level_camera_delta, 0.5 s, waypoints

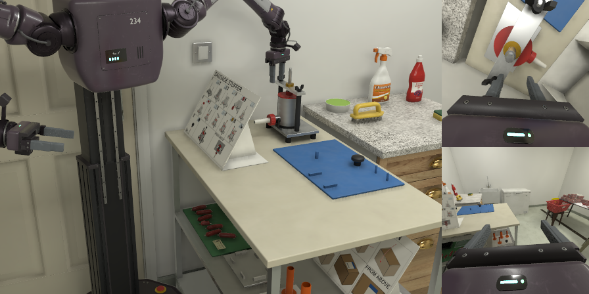R -386 486 1193, 99 14 5, 7 -12 -99, 110. L 236 586 2133, 0 100 0, -67 0 -74, 50. Base. Camera 821, 0 39 92, 100 0 0

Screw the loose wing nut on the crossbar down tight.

R499500500500500500500 L488500541500500500499 B500500500
